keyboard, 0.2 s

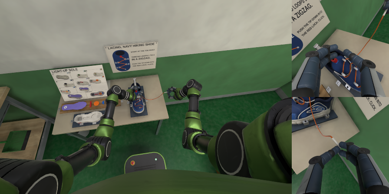R 187 825 519, -43 69 58, 37 -45 81, 0, tips 0 -9 145, 12 5 146, -12 3 145. L -56 802 523, 46 53 71, 63 37 -68, 13, tips 0 16 145, 12 -15 146, -12 -14 146. Base. Head -8 60. Camera 1003, 0 87 50, 100 0 0

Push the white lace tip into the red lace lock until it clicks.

R> a44 w11 i1 e1 j4 thumb 0 3 -1 index 0 -2 -1 middle 0 -2 -1 L> d6 f5 w1
